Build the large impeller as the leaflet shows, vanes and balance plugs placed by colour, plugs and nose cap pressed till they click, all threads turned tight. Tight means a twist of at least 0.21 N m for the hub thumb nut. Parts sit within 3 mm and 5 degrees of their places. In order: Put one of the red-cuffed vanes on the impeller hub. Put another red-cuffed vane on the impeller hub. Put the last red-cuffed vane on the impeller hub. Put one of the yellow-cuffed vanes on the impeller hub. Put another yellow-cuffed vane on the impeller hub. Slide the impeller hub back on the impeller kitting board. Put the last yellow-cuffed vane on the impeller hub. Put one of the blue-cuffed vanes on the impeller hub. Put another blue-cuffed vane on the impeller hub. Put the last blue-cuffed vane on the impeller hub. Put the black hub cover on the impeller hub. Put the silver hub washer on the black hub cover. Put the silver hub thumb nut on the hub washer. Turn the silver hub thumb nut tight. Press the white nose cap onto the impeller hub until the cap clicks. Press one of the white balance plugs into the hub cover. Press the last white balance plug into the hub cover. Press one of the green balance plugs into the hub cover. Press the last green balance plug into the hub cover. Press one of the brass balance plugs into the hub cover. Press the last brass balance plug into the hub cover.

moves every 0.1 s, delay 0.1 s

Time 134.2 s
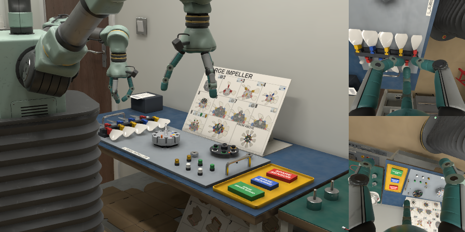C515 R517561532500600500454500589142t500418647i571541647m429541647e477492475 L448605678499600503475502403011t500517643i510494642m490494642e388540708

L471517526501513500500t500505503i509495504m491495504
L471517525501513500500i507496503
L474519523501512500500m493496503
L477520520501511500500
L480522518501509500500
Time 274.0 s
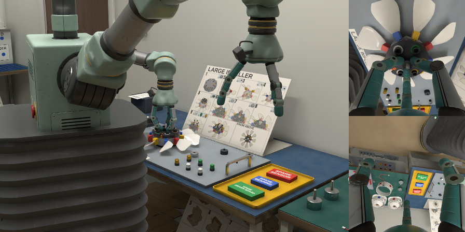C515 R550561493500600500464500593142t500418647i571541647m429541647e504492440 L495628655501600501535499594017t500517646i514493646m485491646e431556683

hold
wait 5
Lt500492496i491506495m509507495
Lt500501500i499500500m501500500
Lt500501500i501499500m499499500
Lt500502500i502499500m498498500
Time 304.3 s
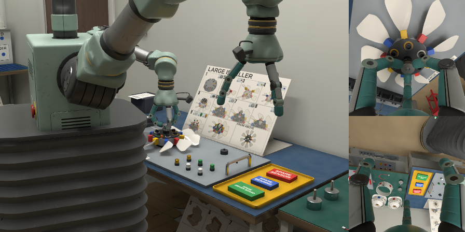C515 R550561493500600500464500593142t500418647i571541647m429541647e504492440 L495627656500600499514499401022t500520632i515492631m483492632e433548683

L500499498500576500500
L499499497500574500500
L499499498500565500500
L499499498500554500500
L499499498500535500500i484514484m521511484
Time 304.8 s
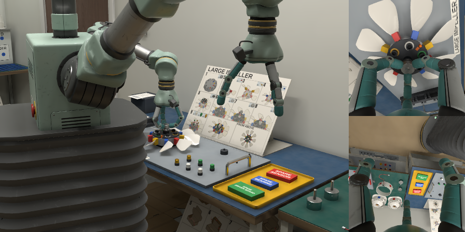C515 R550561493500600500464500593142t500418647i571541647m429541647e504492440 L495627656500600499425499434022t500520632i515492631m483492632e435544682

L499499498500519500500
hold
hold
hold
hold
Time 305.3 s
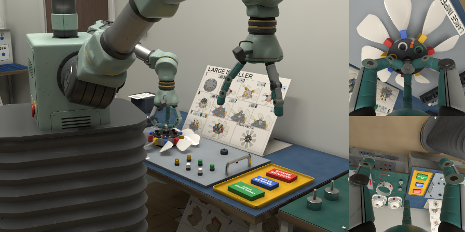C515 R550561493500600500464500593142t500418647i571541647m429541647e504492440 L496627655499600500408499460022t500521632i515492631m483492632e435543682

L498498499t500488492i487510489m516508489
L498497499t500496498i495504497m506503497
L498496499t500501500i501500500m499500500
L498495499501498499500t500502500i502499500m498499500
L498495500501487499500t500503500i502499500m498499500
L498496500501473499500
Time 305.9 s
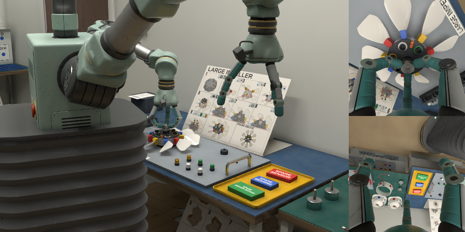C515 R550561492500600500464500593142t500418647i571541647m429541647e504492440 L495626655500600500409500460026t500522632i517491632m481491633e435543682

L499498500500454500500t500501500
L499499499500439500500i501500499
L499499500500429500500
L499499500500424500500
L499499500500422500500e498508501
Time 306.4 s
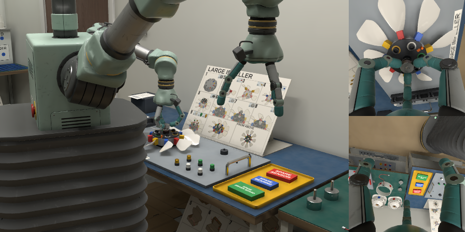C515 R550561492500600500464500593142t500418647i571541647m429541647e504492440 L495626655500600500454500411029t500524632i519490631m480491632e434545682

L499499499500421500500i500499501m499499500
L499499499500422500500i501499501
L499499499500422500500
L499499500500422500500i501499500m500499500
L499499500500421500500m500499500
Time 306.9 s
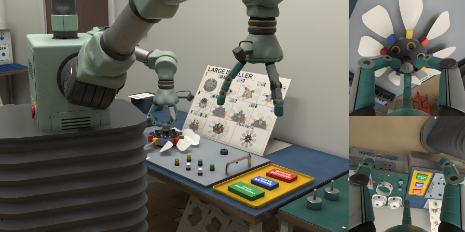C515 R550561492500600500464500593142t500418647i571541647m429541647e504492440 L495626655500600500554500416030t500524632i519489632m479490633e433548683

L499499500501421500500i501499500m500499500e500508500
L499499499501422500500m500499500
L499499499501422500500
L499499499500422500500
L499499499500421500500
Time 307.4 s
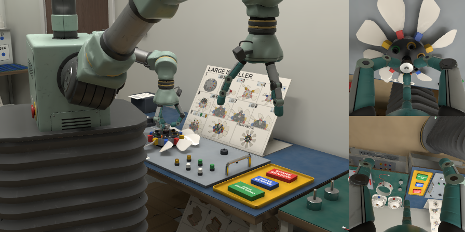C515 R550561492500600500464500593142t500418647i571541647m429541647e504492440 L495626655500600500600500505031t500524632i520488632m479489633e432552683

L499499499500421500500
L499499500500422500500e502508499
L499499500500422500500
L499499500500422500500
L499499499500422500500
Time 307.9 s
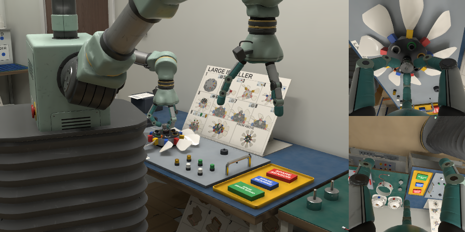C515 R550561493500600500464500593142t500418647i571541647m429541647e504492440 L495626656500600500545500589031t500524632i520488632m480489633e431556683

L499499499500422500500
L499499499500422500500
L499499500500421500500
L500499500501423500500e502508499
L499499500500432500500
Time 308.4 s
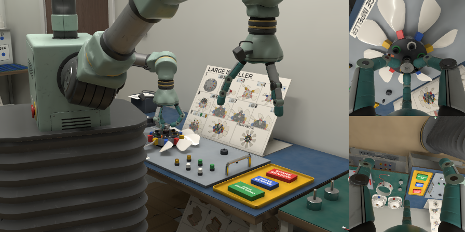C515 R550561492500600500464500593142t500418647i571541647m429541647e504492440 L495626655500600500445500584031t500524632i520488632m480489633e430560683

L500498499500444500500
L499498499500463500500
hold
hold
hold
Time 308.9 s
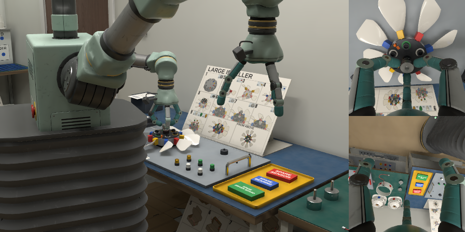C515 R550561492500600500464500593142t500418647i571541647m429541647e504492440 L495626655500600500407500537031t500524632i520488632m480489633e430562683

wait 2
L499500499t500496500i497502500m504502500
L499501499t500495500i496502500
Lm504502500
L499500500500502500500t500502501i496502501m501500500
L499499500500513500500t500498499i496502498m505503497
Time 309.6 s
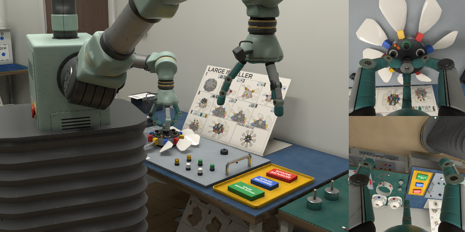C515 R550561492500600500464500593142t500418647i571541647m429541647e504492440 L495626655500600500407500536025t500520632i518490632m482490633e430562683

L499499500500527500500t500491494i488507491m513508490
L499499500500547500500t500484490i481511484m520512484
L499499500500562500500t500484489i480512483m521512483
L499498500500572500500t500485490m521511484
L499498499500576500500
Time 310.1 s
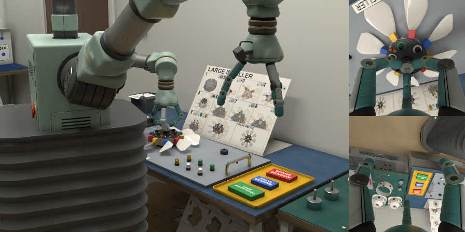C515 R550561492500600500464500593142t500418647i571541647m429541647e504492440 L495627655500600500428500570022t500520632i516490632m484491631e430561683

L499498499500578500500
L499498499500579500500m520512484e505489500
L499498500500579500500
L499498500500579500500
L499498500500579500500
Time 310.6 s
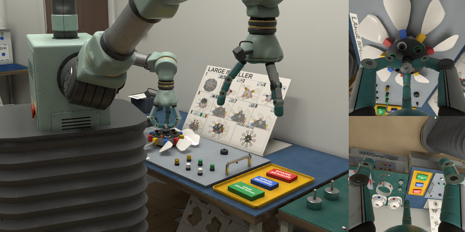C515 R550561493500600500464500593142t500418647i571541647m429541647e504492440 L495627655500600500533500594022t500520632i517491632m484491632e431557683

L499498500500579500500
L500498499500579500500e505488500
L500498499500579500500
L500498499500579500500
L500498500499579500500
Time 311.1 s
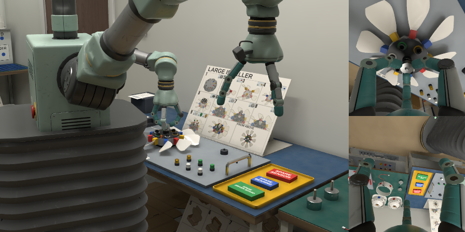C515 R550561493500600500464500593142t500418647i571541647m429541647e504492440 L495627656500600500596500528022t500520632i517491632m484490632e432553683

L500499500499579500500
L500499500500579500500
L500499499500579499500e504489499
L500499499500579499500
L500498499500579500500
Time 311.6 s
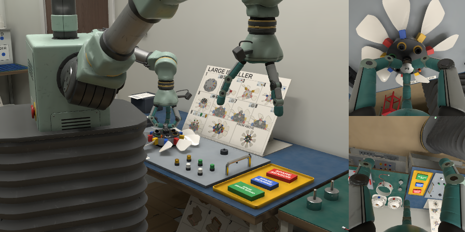C515 R550561493500600500464500593142t500418647i571541647m429541647e504492440 L495627656500600500571500430022t500520632i517491632m484490632e433550683

L500499499500579500500
L500499499500579500500
L500499499500579500500
L500499499500579500500i480512483m519513485
L499499499500578500500
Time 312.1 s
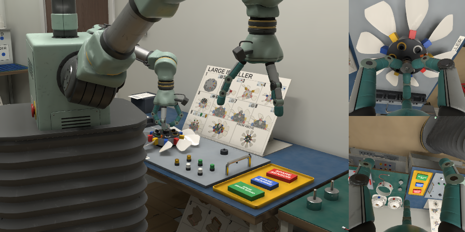C515 R550561493500600500464500593142t500418647i571541647m429541647e504492440 L495627656500600500474500403022t500520632i517491632m484491632e434546683

L499499499500569500500e505489498
L499498498500557500500
L499498498500537500500
hold
hold
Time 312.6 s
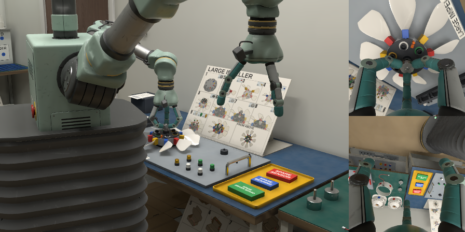C515 R550561493500600500464500593142t500418647i571541647m429541647e504492440 L495627656500600500409500458022t500520632i516491632m484491632e435543682

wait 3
Lt500488493i484510488m515510490
L499497499t500496498i494504497m506504497
Lt500501500i501500500m499500500
L499496499500498500500t500502500i502499500m498499500
L499497499500487500500t500503500i502498500
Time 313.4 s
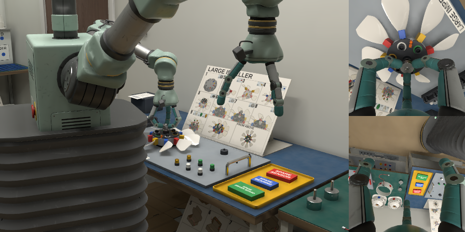C515 R550561493500600500464500593142t500418647i571541647m429541647e504492440 L495627656500600500407500464024t500520632i517490632m483491633e435542682

L499497499500473500500m499499499
L499499500500454500500
L499499500500439500500
L499499500500428500500
L499499500500424500500
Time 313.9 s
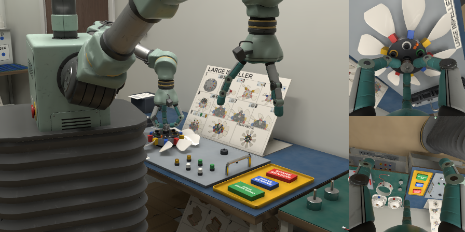C515 R550561492500600500464500593142t500418647i571541647m429541647e504492440 L495626655500600500428500431029t500523632i519489632m481489632e434544682

L499499499500422500500
L499499500500422500500i501500500m499500501
L499499499500421500500e501508500
L499499500500421500500
L499499500500421500500
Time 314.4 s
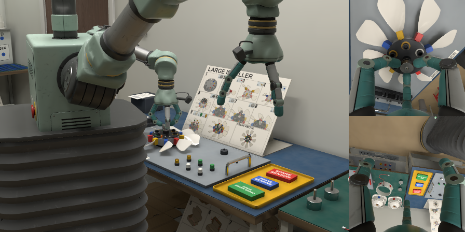C515 R550561492500600500464500593142t500418647i571541647m429541647e504492440 L495626655500600500522500403030t500523632i519489632m480489632e433548683

L499499500500421500500m500499500
L499499499500421500500
L499499499501422500500
L499499499501422500500
L499499499500422500500e500508500
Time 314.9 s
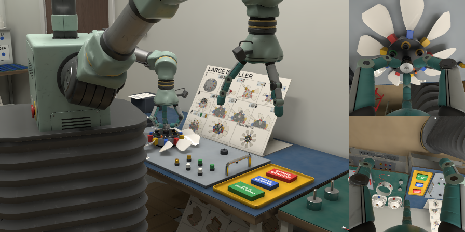C515 R550561493500600500464500593142t500418647i571541647m429541647e504492440 L495626656500600500598500482030t500524632i520489632m480488633e432552683

L499499500500421500500
L499499499500421500500
L499499499500421500500
L499499499500421500500
L499499500500421500500i501500500
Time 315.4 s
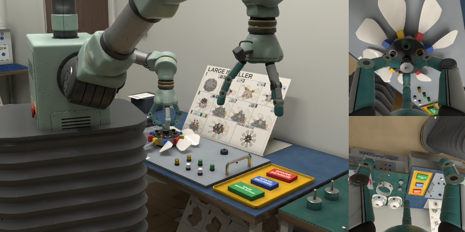C515 R550561492500600500464500593142t500418647i571541647m429541647e504492440 L495626655500600500572500569030t500524632i520489632m480488633e431555683

L499499500500421500500
L500499500500422500500e502508499
L499499499500422500500
L499499499500422500500
L499498499500423500500
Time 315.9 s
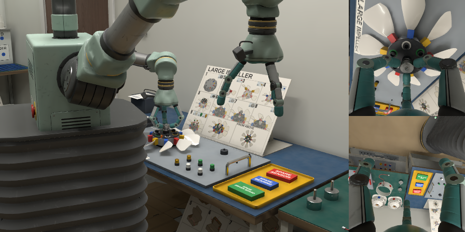C515 R550561492500600500464500593142t500418647i571541647m429541647e504492440 L495626656500600500476500597031t500524632i521489632m480488633e431559683

L499499499500432500500
L499499500500444500500
L499499500500463500500
hold
hold
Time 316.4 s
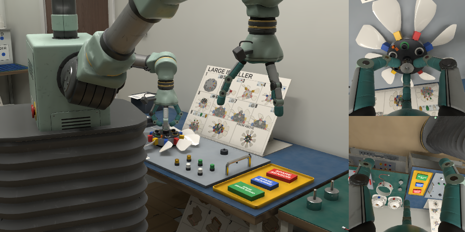C515 R550561492500600500464500593142t500418647i571541647m429541647e504492440 L495626655500600500410500545031t500524632i521489632m480488633e430562683

hold
hold
hold
L499500499t500496500i496502500m503502500
L499501499t500495500m504503500
Li496502500m504503500
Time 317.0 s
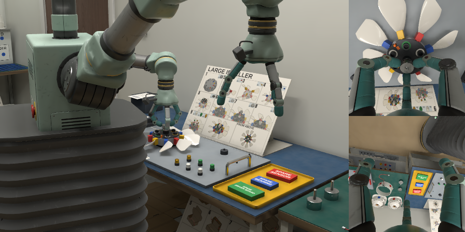C515 R550561492500600500464500593142t500418647i571541647m429541647e504492440 L495627656500600500408500538027t500521632i519489633m481489633e430563683

L500499499500502500500t500502500m500501500
L500499499500513500500t500496497i492504495m508505494
L500499500500527500500t500489493i484509488m516509488
L499499500500546500500t500486492i482510486m519510486
L499498500500562500500t500489494i487508490m515507490e503489501
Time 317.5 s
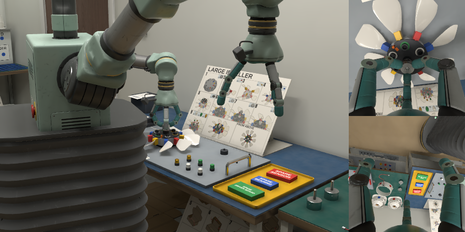C515 R550561493500600500464500593142t500418647i571541647m429541647e504492440 L495627655500600500415500552022t500520631i515491631m483491632e430563682

L499498500500572500500
L499498500500576500500i486509490m517508489
L500498499500578500500t500487492i484511487m519509486
L500498499500579500500t500486491i482512485m520510484
L500498499500579500500t500485490i481512484m521511483
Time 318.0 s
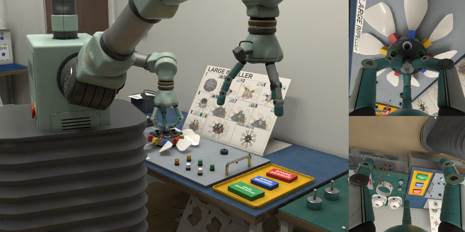C515 R550561493500600500464500593142t500418647i571541647m429541647e504492440 L495627656500600500493500600022t500519631i516491632m483491632e431559683

L500498499500579500500
L500498499500579500500i481513484e505487500
L500498499500579500500
L500498499499579500500
L499498499499579500500
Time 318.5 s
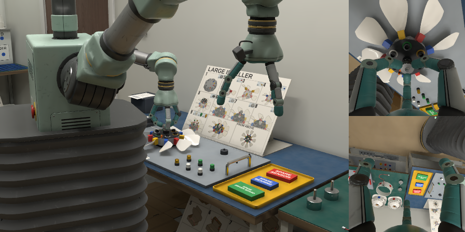C515 R550561493500600500464500593142t500418647i571541647m429541647e504492440 L495627656500600500584500555022t500519631i515490631m483491632e432555683

L499498499499579500500
L499498499500579499500
L499498499500579499500
L499498499500579500500
Re502500501 L499498499500579500500e505488499
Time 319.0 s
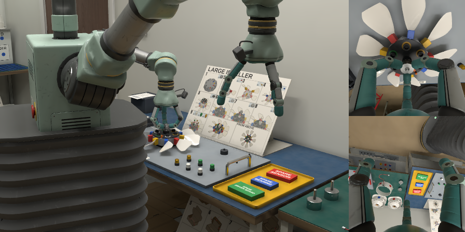C515 R550561493500600500464500593142t500418647i571541647m429541647e504492440 L495627656500600500589500454022t500519631i515490632m483491632e432551683

L499498499500579500500
L499498499500579500500
L499498499500579500500i482514484m522510483
L499498499500579500500
L499498499500579500500
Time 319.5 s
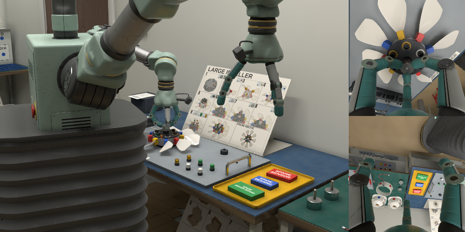C515 R550561493500600500464500593142t500418647i571541647m429541647e504492440 L495627656500600500503500400022t500519631i515490632m483491632e433547683

L499498499500579500500
L499498499500577500500e506489498
L499498499500569500500
L499498499500556500500
L499498500500537500500
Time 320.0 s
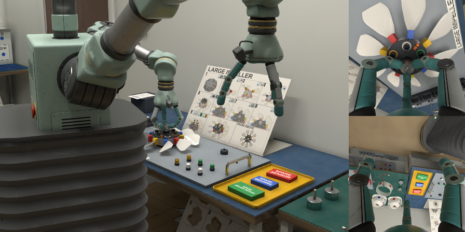C515 R550561493500600500464500593142t500418647i571541647m429541647e504492440 L495627655500600500417500444022t500519631i516491632m483491632e434544682

Lt500487491i484514486m520509485
Lt500490494i488511490m516506490
hold
Li488511490
hold
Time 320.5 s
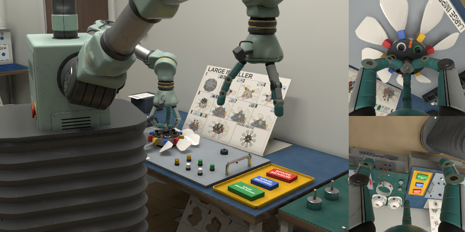C515 R550561492500600500464500593142t500418647i571541647m429541647e504492440 L495627656500600500406500466022t500519632i516491632m484491632e435543682

Lt500492496i490508493m512505493
Lt500497499i496503498m504502498
L499497499t500501500i500499500m499500500
L499497499t500502500i501499500m498499500
L499497499500498500500t500503500i502499500m498499500
L499497499500488500500t500502499
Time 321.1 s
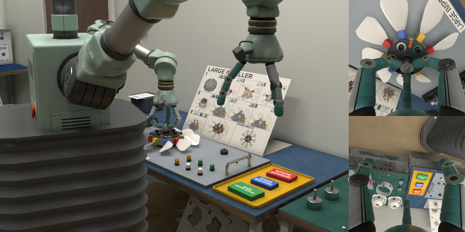C515 R550561492500600500464500593142t500418647i571541647m429541647e504492440 L495627655500600500406500465026t500522632i518490633m482490633e435542682

L499497499500473500500
L499498500500454500500
L499499500500438500500
L499499500500428500500m500500499
L499499500500423500500i501499499
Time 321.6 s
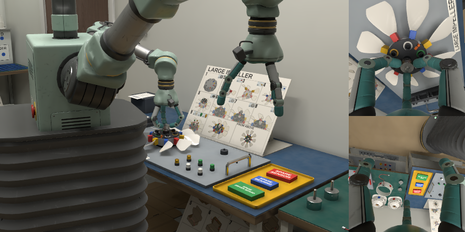C515 R550561492500600500464500593142t500418647i571541647m429541647e504492440 L495626655500600500434500425028t500523631i519490632m481489633e434544682

L499499499500422500500t500500501i501499500m499499500e501507500
L499499499500421500500
L499499499500421500500
L499499499500421500500
L499499500500421500500
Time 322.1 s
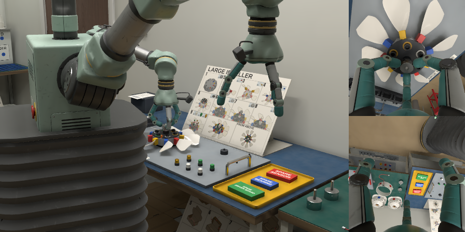C515 R550561492500600500464500593142t500418647i571541647m429541647e504492440 L495626655500600500532500405030t500523632i520489632m480488632e433547683

L499499500500421500500
L499499500500421500500
L499499499500421500500
L499499499501421500500e501507500
L499499499500421500500
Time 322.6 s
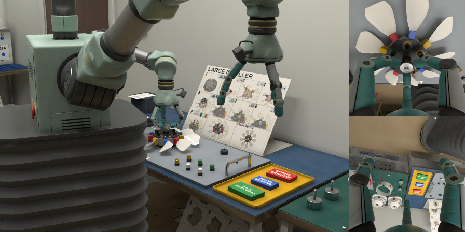C515 R550561493500600500464500593142t500418647i571541647m429541647e503492440 L495627655500600500598500481030t500523632i520489632m480488632e432552683

L499499500500421500500
L499499500500421500500
L499499500500421500500
L499499499500421500500
L499499499500421500500
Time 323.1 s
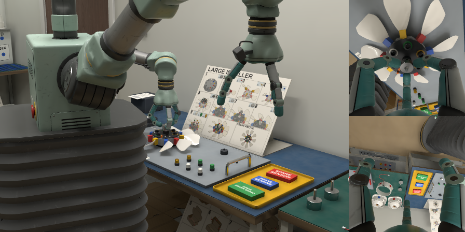C515 R550561492500600500464500593142t500418647i571541647m429541647e504492440 L495627656500600500565500576030t500523632i520489632m480488632e431555683

L499499499500421500500
L499499500500421500500e502507499
L499499500500421500500
L499499500500421500500
L499499499500423500500
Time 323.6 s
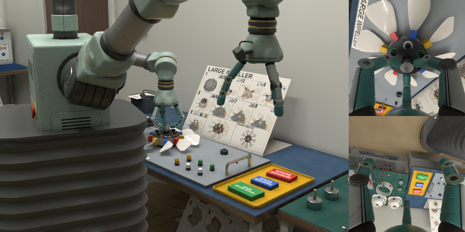C515 R550561492500600500464500593142t500418647i571541647m429541647e504492440 L495627656500600500465500594030t500523632i520489632m480488632e431559683

L499499499500432500500
L499499499500444500500
L499499499500463500500
hold
hold
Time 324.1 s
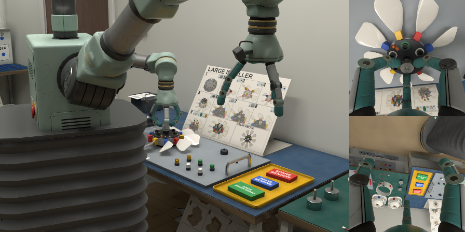C515 R550561492500600500464500593142t500418647i571541647m429541647e504492440 L495627655500600500409500541030t500523632i520489632m480488632e430562683

hold
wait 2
L500500500t500496500i497502500m503502500
Lt500495500i496502500m504502500
Li496502500m504502500
L499499500500502500500t500501500i499500500m500501500
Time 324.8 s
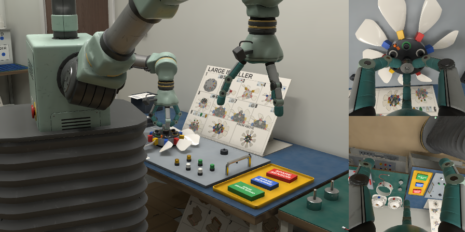C515 R550561492500600500464500593142t500418647i571541647m429541647e504492440 L495627655500600500407500538025t500521632i518490633m482489632e430563683

L499499499500513500500t500495496i492505494m508505494
L499499499500527500500t500488492i484510487m516509487
L499499500500546500500t500484489i479513482m521512482
L499498500500562500500t500484491i480512484m520511485
L499498500500572500500
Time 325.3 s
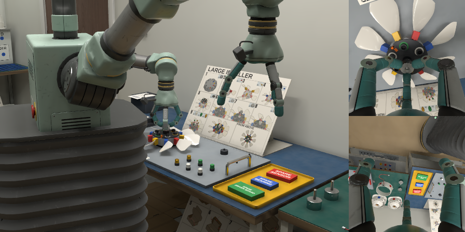C515 R550561493500600500464500593142t500418647i571541647m429541647e504492440 L495627655500600500418500557022t500520631i516491631m484490631e430562683

L499498499500577500500e503487501
L499499499500578500500t500485490i479512483m519512484
L499499499500579500500
L499499499500579500500
L499499500499579500500
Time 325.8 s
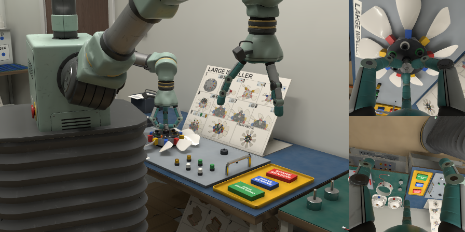C515 R550561492500600500464500593142t500418647i571541647m429541647e504492440 L495627656500600500504500600022t500519632i517491632m484490632e431558683

L499499500499579500500
L499499500500579500500
L499499500500579500500e505488500
L500499500500579500500
L500499500500579500500
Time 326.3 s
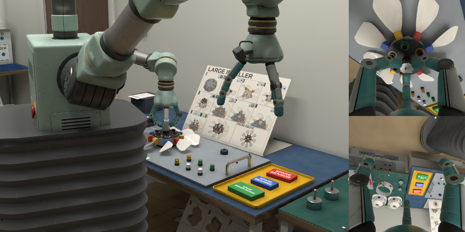C515 R550561492500600500464500593142t500418647i571541647m429541647e504492440 L495627655500600500589500546022t500519631i517491632m484490632e432554683

L500499500499579500500
L500499500500579500500
L500499499500579500500m518514484
L500499499500579500500
L500499499500579500500
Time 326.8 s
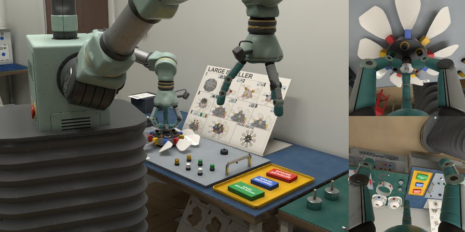C515 R550561493500600500464500593142t500418647i571541647m429541647e504492440 L495627656500600500584500445022t500519631i517491632m484490632e433550683

L500499499499579500500e504488499
L500499499499579500500
L500499499500579500500
L500499499500579500500
L500499499500579500500
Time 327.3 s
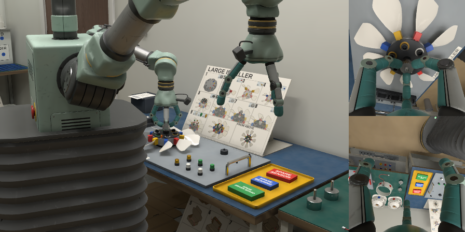C515 R550561493500600500464500593142t500418647i571541647m429541647e504492440 L495627656500600500493500400022t500519632i517491632m484490632e434546683

L499499499500578500500
L499499499500569500500
L499499499500556500500
L500499499500537500500
hold
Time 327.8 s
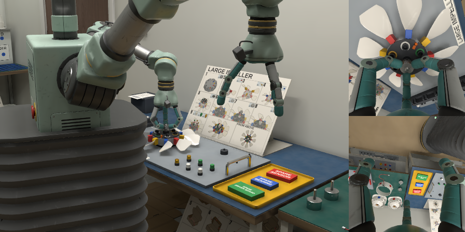C515 R550561493500600500464500593142t500418647i571541647m429541647e504492440 L495627656500600500414500450022t500519632i517491632m484490632e435543682

hold
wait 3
L499498499t500488493i483509488m515511489
L499497499t500496498i494503497m506504497
Lt500501500i501500500m499500500
L499497499500498500500t500502500i502499500m498499500
